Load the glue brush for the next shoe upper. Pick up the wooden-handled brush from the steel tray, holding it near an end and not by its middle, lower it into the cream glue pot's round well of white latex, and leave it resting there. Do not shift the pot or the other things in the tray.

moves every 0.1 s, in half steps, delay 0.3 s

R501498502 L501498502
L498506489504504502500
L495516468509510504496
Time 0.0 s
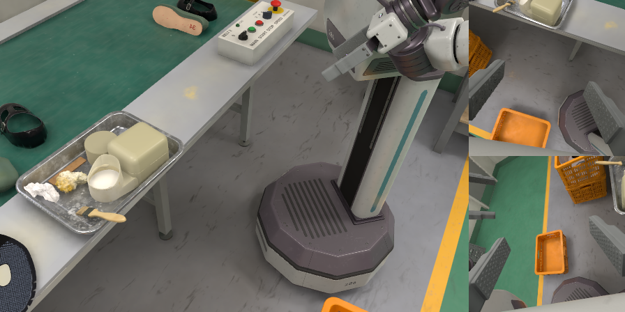C546 R530609483490553416409528529104e506586592 L552617424435575512535516592104e662579407

R503500501 L486534446515520510500
L475550431519526512497
L462566434518530517500e469592425
L450576444510528520497
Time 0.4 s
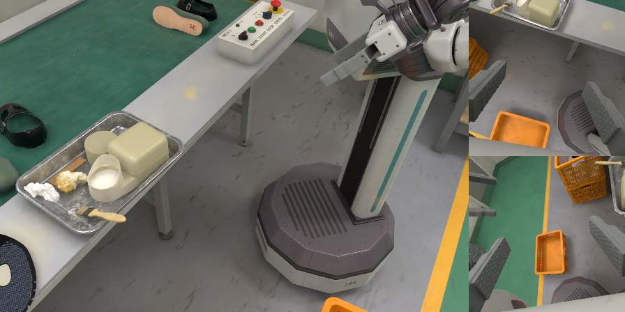C546 R530608483490553416409529529104e506586592 L551619420434574517539513591100e662583403

L437580466502526522500
L427580483495522522497
L417578499489516521500
L411576507483510518500
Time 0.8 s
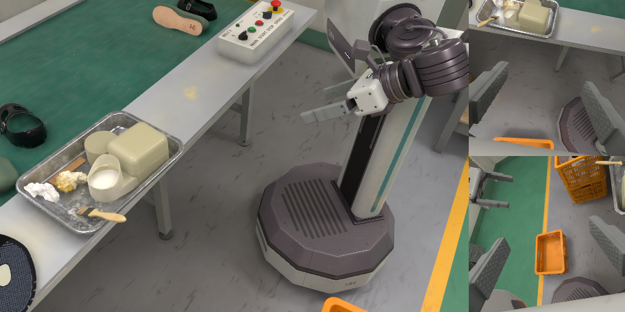C546 R530609482490553416409528529104e506586592 L543633407432563538555510583094e656600388

L406570515479506515500
L403564517477504512495
L400556516475500508500
L394552515473498505496
